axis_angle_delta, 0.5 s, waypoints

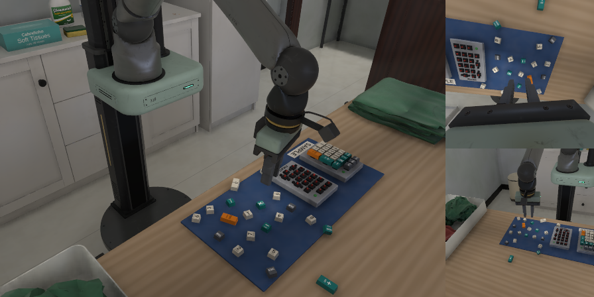R 651 -99 142, -7 -3 -100, 23 -97 1, 23. Base. Camera 978 -572 596, -57 59 -57, 70 71 2

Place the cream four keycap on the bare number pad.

position: 1.6 3.2 -10.8; rotation: -0.03 0.29 0.96 11.7
base: 0.0 0.0 0.0
